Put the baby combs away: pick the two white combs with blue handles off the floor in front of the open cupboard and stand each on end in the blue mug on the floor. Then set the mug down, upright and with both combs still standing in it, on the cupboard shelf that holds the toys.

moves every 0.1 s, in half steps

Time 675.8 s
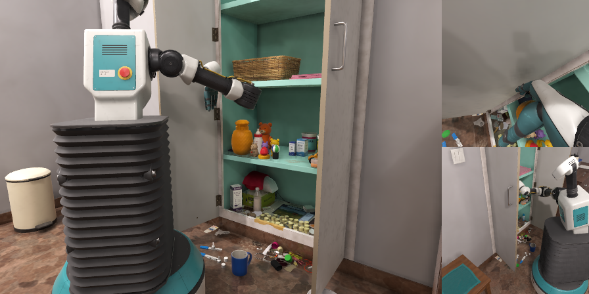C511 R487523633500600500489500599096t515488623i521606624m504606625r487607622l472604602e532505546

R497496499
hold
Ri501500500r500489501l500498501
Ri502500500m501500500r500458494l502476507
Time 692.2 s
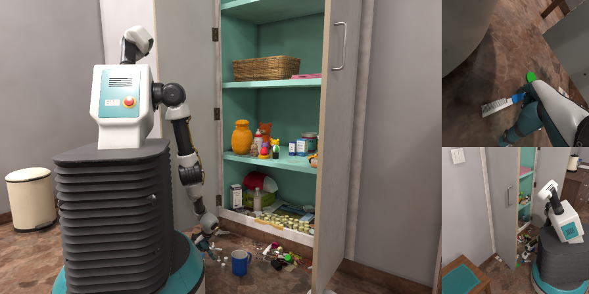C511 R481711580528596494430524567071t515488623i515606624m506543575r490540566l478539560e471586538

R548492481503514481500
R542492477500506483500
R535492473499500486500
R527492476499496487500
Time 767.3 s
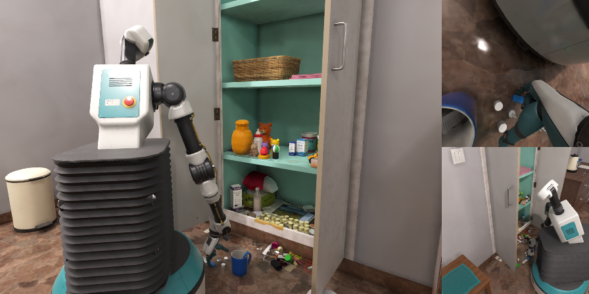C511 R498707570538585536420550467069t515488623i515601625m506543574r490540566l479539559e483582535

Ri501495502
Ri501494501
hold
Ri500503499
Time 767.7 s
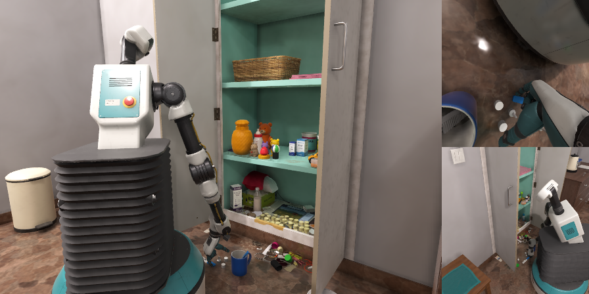C511 R498707570539585536420551467067t515488623i517596626m506543574r490540566l479539559e483582536

Ri499509498
Ri498509498
Ri498508498
Ri499508497
Ri500508497
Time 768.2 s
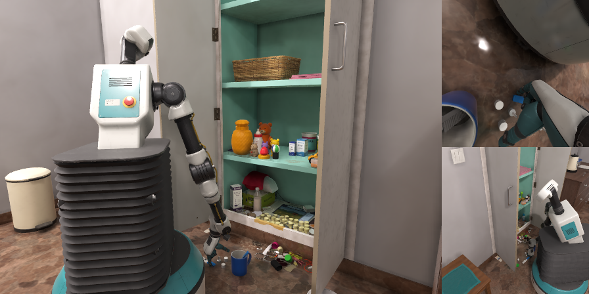C511 R498707570539585536420551467070t515488623i515603625m506543574r490540566l479539559e483582536

hold
Ri500507497
Ri500508497
hold
Ri501508497
Ri501508497
hold
R497498499
R499498498i501508497
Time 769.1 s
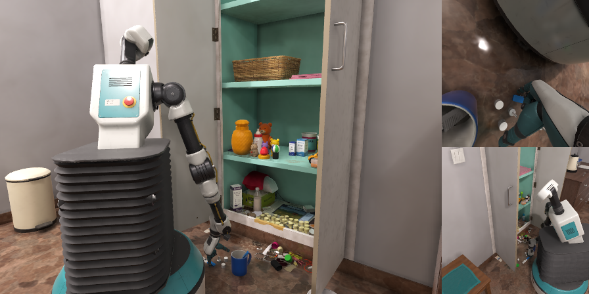C511 R498707570539585536420550467071t515488623i515605624m506543574r490540566l479539559e483582536

R506494493499494498500
R513492489499492498500
R520492486499490496500
R522494491499492496500i500498501
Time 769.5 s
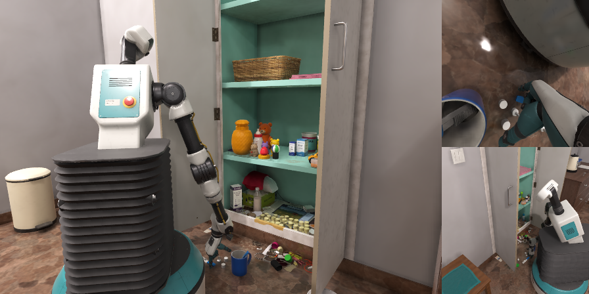C511 R501706568538585537423551463075t515488623i516612621m506543574r490540566l479539559e485582534

R521494498499494496500i499495502
R519496503i499494502
R514496509503500497500
R510498513504504499500
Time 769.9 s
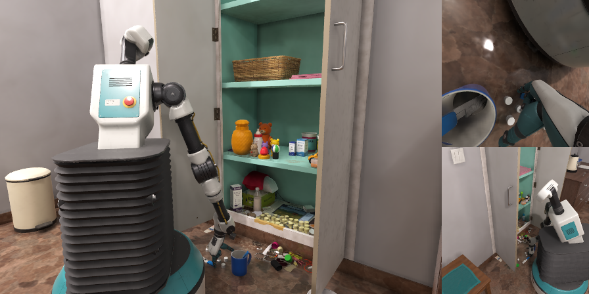C511 R505706569539584538424553462071t515488623i515606623m506543574r490540566l479539559e485582537

R502496516504506500500
R498496516505510502500
R497496519507514502500
R496498517508514503500
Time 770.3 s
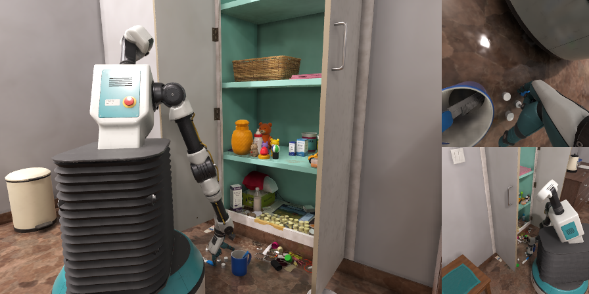C511 R505707572540583538421552469071t515488623i515606623m506543574r490540566l479539559e484582539

R497496519508514503500
R497496519507514502500
R498496518506510500500
R499494509503508503500
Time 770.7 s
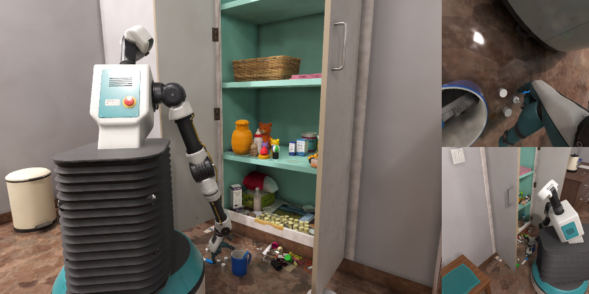C511 R505707575541583538418552477071t515488623i515606623m506543574r490540566l479539559e483582541

R502488499503508512500
R503482490502510523500
R505472485502512532500
R503464490503514535500
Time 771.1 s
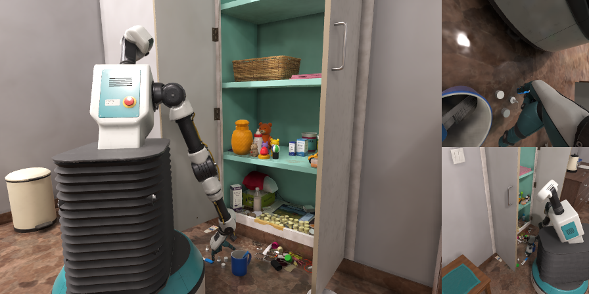C511 R505704574530588536409538484071t515488623i515606623m506543574r490540566l479539559e485582542

R504458494503514535500
R502458499504512533500
R500470500504506520500
R497484499502502510500
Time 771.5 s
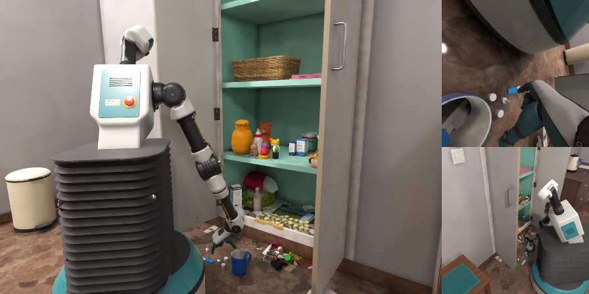C511 R505698574516592537403521491071t515488623i515606623m506543574r490540566l479539559e490580540

hold
hold
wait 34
Ri502500501m500500506
Ri505500501m499507525
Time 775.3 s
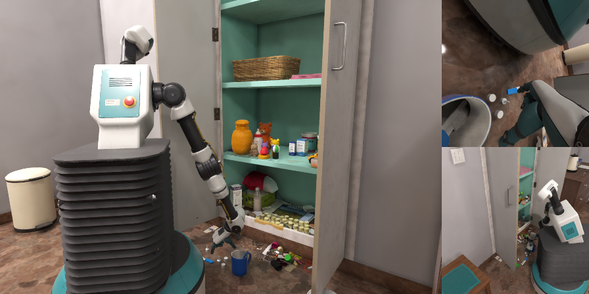C511 R504698574515592537402520491071t515488623i516606624m506543578r490540566l479539559e490580541

Ri507500501m498532545
Ri506500501m501557542
Ri502498501m503549525
Rm500533504
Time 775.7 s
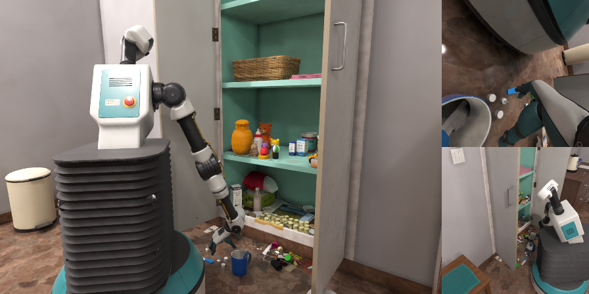C511 R504698574515592537402520491096t515488623i523605624m507596626r490540566l479539559e490580541

Rm500514499
hold
hold
R497492510505518502500t500512501i500493501m500492500
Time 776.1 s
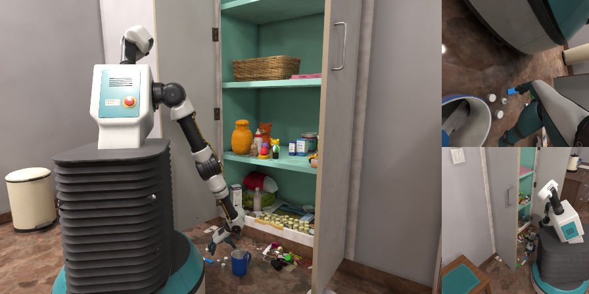C511 R504698574515592537402520492096t515488623i524606624m507606625r490540566l479539559e490580541

R495490519512536504500t500517501i500488501m500488500
R494488524515550505500t500515501i500487501m500488500
R494486524516556507500t500512500i500489500m500488500
R494486524517562510500t500514500i500489500m500488500
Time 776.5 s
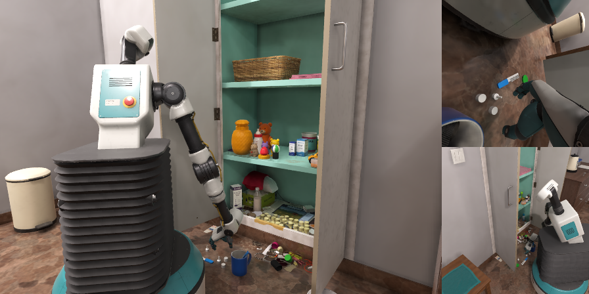C511 R504696579524589538405514527066t515508624i524589626m506589625r490540566l479539559e487581533

R494486524519566510500t500513500i500489500m500488500
R496486523519568510500t500510500i500489500m500488500
R495486519517570510500t500502500i500490500m500490500
R495488515515568511500t500502500i500495500m500495500
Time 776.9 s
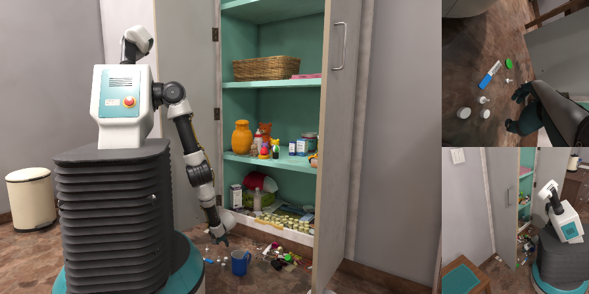C511 R504694583535587535427502568042t515518624i524575626m506575625r490540566l479539559e481582524

R494490513514566514500t500500499m500499500
R494492511512560515500t500506499i500498499m500498499r500500498l500500498
R490496508511554517500t500501500m500499500r499500500l500499500
R489498504508546516500t500504500i500496500m500497500r500500499l500500499
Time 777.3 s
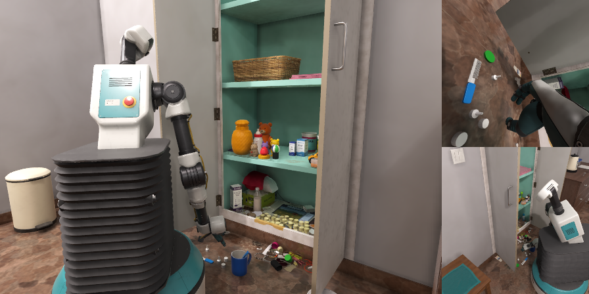C511 R502693585537589527460489591036t515521624i523573625m506573625r490540565l479539559e475583519

R490498502506542515500t500500501i500500501m500499500r500500501l500500501
R491500499504536516500t500499500m500501500r500500501
R491502499504532516500m500501500
R493502498502528516500
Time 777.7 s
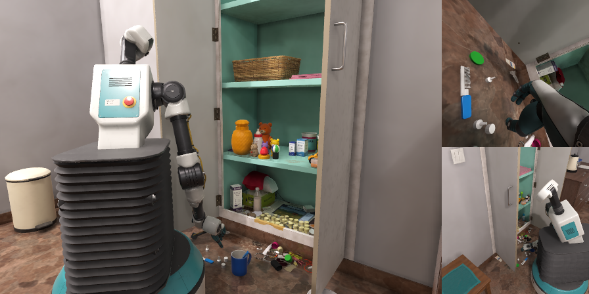C511 R500694585533592522484483597037t515521624i523573626m506573625r490540566l478539559e474583517

R494502500502526516500t500499500
R493502498500524515500
R490504497500522515500
R488504496500520515500
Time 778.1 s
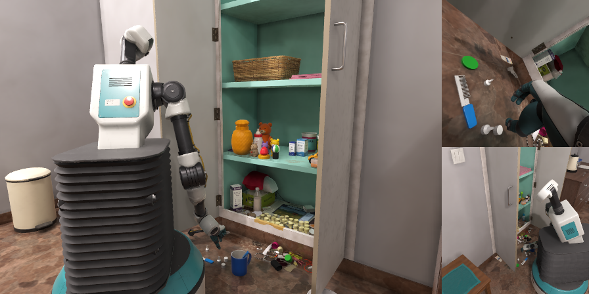C511 R499695584527595517499482598037t515520624i523573626m506573625r490540566l478539559e475582517

R488506496498520518500
R486506497498520518500
R483508496496520517500
R482510492496522517500
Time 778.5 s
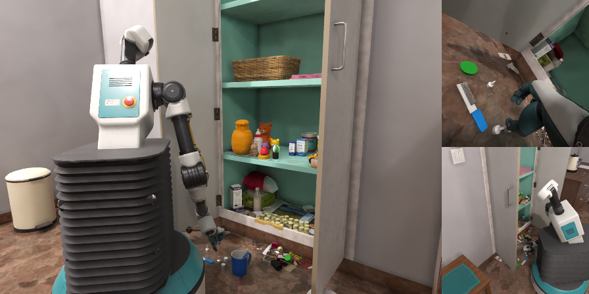C511 R496698583518597513515484598037t515520624i523573626m506573625r490540566l478539559e476582518

R482512492496522517500
R479514489494522517500
R478514487492524518500
R478514487492524518500
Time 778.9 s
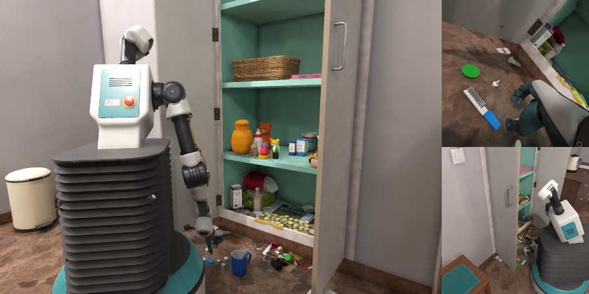C511 R491701581507600506534492594037t515520624i523573626m506573625r490540566l478539559e477582519

R479512489494522517500
R485508495496514512500
hold
R499498498
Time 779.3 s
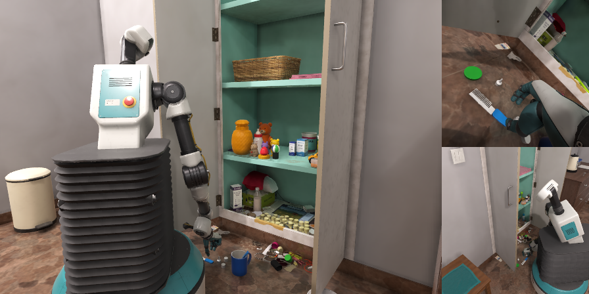C511 R488703580501600503542497591037t515520624i523573626m506573625r490540566l478539559e478583521

hold
hold
R500496500500502500500
hold
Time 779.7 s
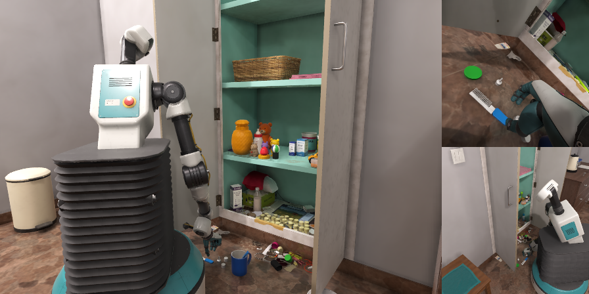C511 R488703580500600503542497591037t515520624i523573626m506573625r490540566l478539559e478582521

hold
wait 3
R500498500
hold
hold
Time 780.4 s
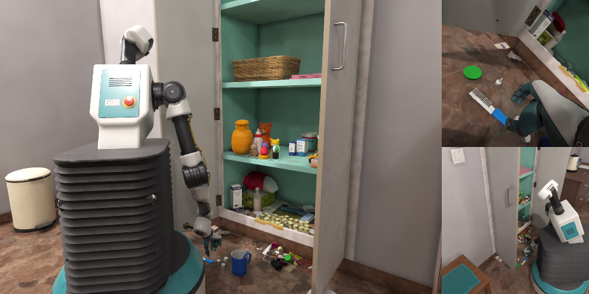C511 R488703580500600503542497591037t515520624i523573626m506573625r490540566l478539559e477583521

R500496500
hold
hold
R501510497498504501500t500501500i500499499m500499500
R500524496496508500500
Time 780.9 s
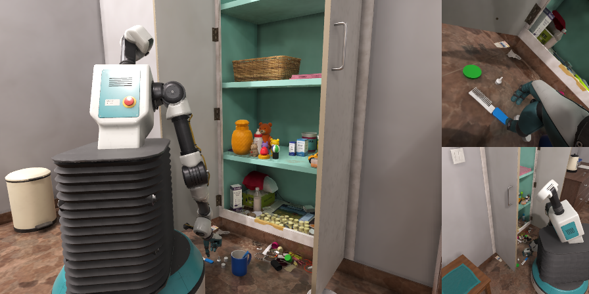C511 R488704579500600503543497590037t515520624i523572626m506573625r490540566l478539559e477583522

R497530497494510500500
R495528498494510502500
R497524497494510502500
R497520497496510501500
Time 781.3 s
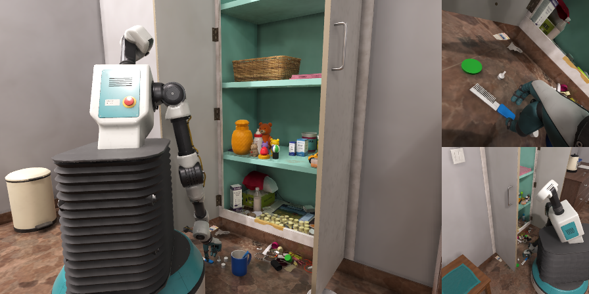C511 R488711579499600498550502587036t515521624i523572625m506572625r490540566l478539559e472585532

R497516497496510501500
R496512500496508501500
hold
hold
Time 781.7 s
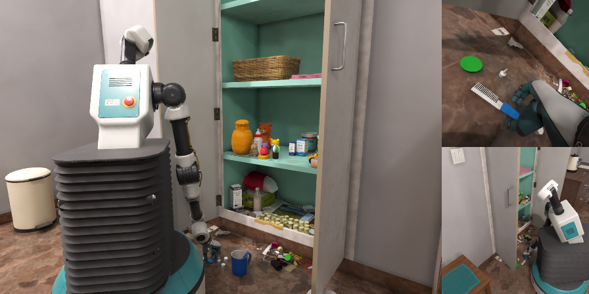C511 R487713578498600497554504584036t515521624i523572625m506572625r490540566l478539559e468586541

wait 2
Rt500504500i500497500m500496500
hold
Rt500504500i500497500m500496500
Rt500504500i500497500m500496500
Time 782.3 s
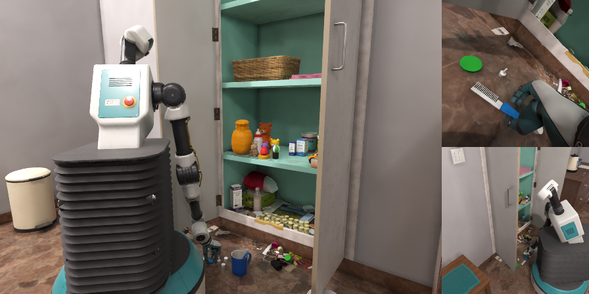C511 R487713578498600497554504584028t515525624i523569625m506568625r490540566l478539559e468586541

Ri500497500m500496500
Rt500503500i500497500m500496500
Rt500504500i500497500m500496500
Ri500497500m500496500
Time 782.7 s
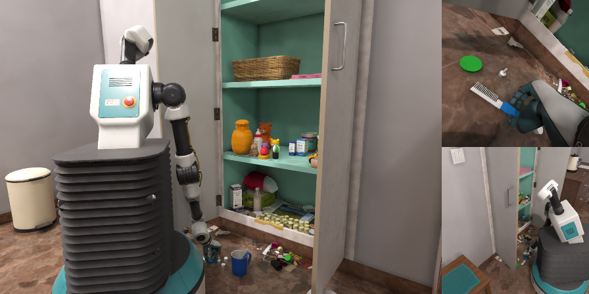C511 R487713578498600497554504584021t515528624i523566625m506564625r490540566l478539559e468586541

Rt500504500i500497500m500496500
Rt500501500i500497500m500495500
Rt500499500i500497500m500501500
Ri500496501
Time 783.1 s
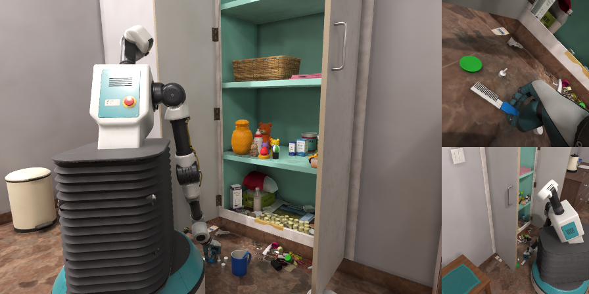C511 R487713578498600497554504584017t515530625i524562625m506561626r490540566l478539559e468586541

Rt500506499i500501500m500497499
Rt501513497i499498499m500493498r500500498l501500498
Rt502519494i499495497m499491496r500500497
Rt501515495m499492497r500500497l501500497
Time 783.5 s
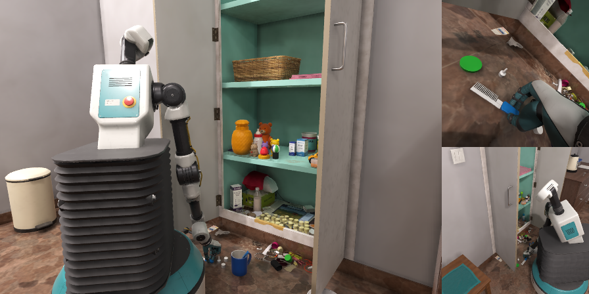C511 R487713578498600497554504584013t515532624i523561625m506560625r490540564l479539558e468586541

Rt501509497i500497499m499495498r500500497
Rt500505499i500499500m500496499r500500497l500500498
Rr500501498l500501498
Rl500501499
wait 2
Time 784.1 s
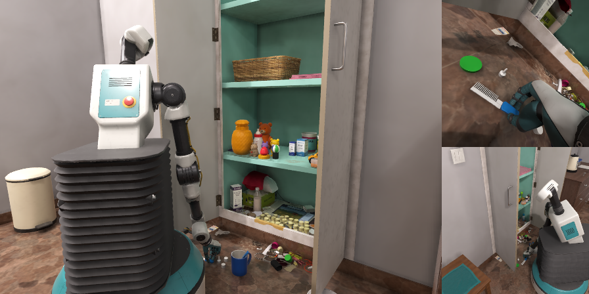C511 R487713578498600496554504584014t515532624i523562625m506560625r490541560l479540555e468586541

R500494500500496500500
R500492500502492499500
R500488500504490500500
R500486500504490500500
